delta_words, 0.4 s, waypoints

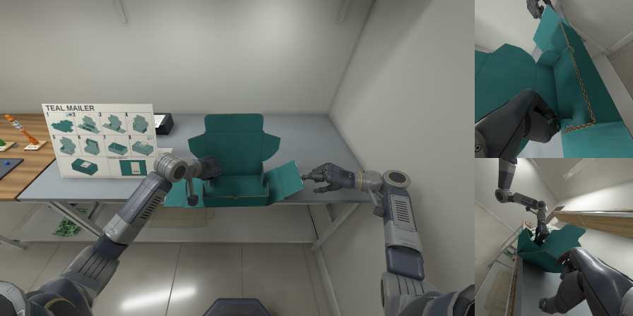R 265 528 389, -59 76 27, -75 -64 17, 47, tips 15 5 125, 15 89 126, 6 44 74, -10 40 66, -21 39 59. L -107 549 440, -18 90 41, -91 0 -41, 0, tips 15 -38 124, 17 -49 125, 6 -45 63, -10 -43 56, -22 -41 51. Base. Camera 1396, 0 71 71, 100 0 0

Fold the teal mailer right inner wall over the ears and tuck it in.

R left 36 up 8 away 5 ccw 6 tipleft 2 open 1t500500500i500500500m500500500r500500500l500500500 L down 4 tipaway 0t508468484i506531483m500500501r500500500l501501500 B500500500
